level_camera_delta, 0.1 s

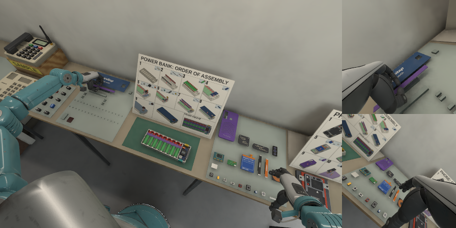R 381 613 76, 0 100 0, 33 0 94, 96, tips 15 -12 123, 21 106 124, 4 106 125. L -356 739 606, 17 99 3, -38 9 -92, 1, tips 18 -34 106, 18 -57 108, 7 -44 66. Base. Camera 1620, 4 86 52, 100 -5 0

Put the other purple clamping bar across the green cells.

R500500500t500500500 L515486484500501500499t500498499i500503498m500500498 B500500500
